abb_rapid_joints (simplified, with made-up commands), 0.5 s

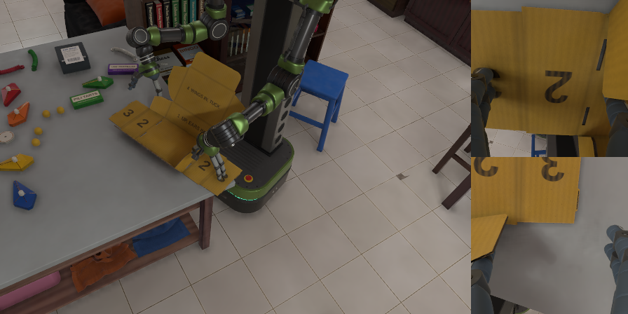R joints 19 -6 108 39 -107 65, 443 -271 793, 24 -3 -97, 18 -98 7, 126, tips 0 -75 146, 12 73 147, -12 73 146. L joints 0 12 83 40 -94 92, 540 155 767, 1 1 -100, -1 -100 -1, 126, tips 0 75 146, 12 -73 147, -12 -73 147. Torso joints 618. Base. Camera 1216 702 1886, -54 -34 -77, -62 78 9
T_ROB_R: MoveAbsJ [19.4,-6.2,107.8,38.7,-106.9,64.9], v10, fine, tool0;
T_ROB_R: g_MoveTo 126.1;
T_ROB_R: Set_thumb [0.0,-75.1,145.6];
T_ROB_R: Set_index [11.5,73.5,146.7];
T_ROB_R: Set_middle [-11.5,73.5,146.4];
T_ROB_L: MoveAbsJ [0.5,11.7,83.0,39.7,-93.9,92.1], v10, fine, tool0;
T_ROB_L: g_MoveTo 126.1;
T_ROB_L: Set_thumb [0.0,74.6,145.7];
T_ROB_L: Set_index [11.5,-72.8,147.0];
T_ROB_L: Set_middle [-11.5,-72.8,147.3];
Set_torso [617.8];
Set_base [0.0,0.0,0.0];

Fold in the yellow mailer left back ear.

T_ROB_R: MoveAbsJ [5.7,1.9,103.3,38.9,-102.2,94.8], v150, fine, tool0;
T_ROB_R: Set_thumb [0.0,-74.6,145.2];
T_ROB_R: Set_index [11.5,73.8,146.5];
T_ROB_R: Set_middle [-11.5,73.8,146.3];
T_ROB_L: MoveAbsJ [0.4,11.5,82.7,39.5,-93.4,91.7], v10, fine, tool0;
T_ROB_L: g_MoveTo 113.8;
T_ROB_L: Set_thumb [0.0,68.9,147.9];
T_ROB_L: Set_index [11.5,-71.1,148.2];
T_ROB_L: Set_middle [-11.5,-68.7,148.4];
Set_base [-0.2,-0.1,0.0];
